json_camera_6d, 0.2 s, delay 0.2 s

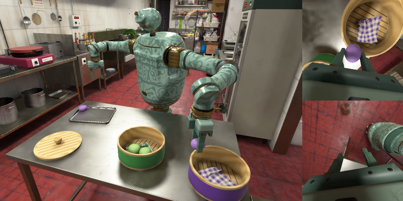R -405 -178 1356, -1 91 42, 95 -12 29, 60. L 168 160 658, -1 90 43, 8 43 -90, 46. Base. Camera 554, 1 -91 -42
{"right": {"position": [-0.405, -0.178, 1.356], "rotation": [-0.318, -0.398, 0.860, 0.948, -0.121, 0.295], "gripper": 0.060}, "left": {"position": [0.168, 0.160, 0.658], "rotation": [0.997, -0.024, 0.079, 0.082, 0.425, -0.901], "gripper": 0.046}, "base": [0.000, 0.000, 0.000]}

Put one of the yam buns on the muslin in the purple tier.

{"right": {"position": [-0.405, -0.178, 1.356], "rotation": [-0.318, -0.398, 0.860, 0.948, -0.122, 0.294], "gripper": 0.060}, "left": {"position": [0.168, 0.160, 0.657], "rotation": [0.997, -0.024, 0.079, 0.082, 0.426, -0.901], "gripper": 0.045}, "base": [-0.005, 0.013, -0.001]}
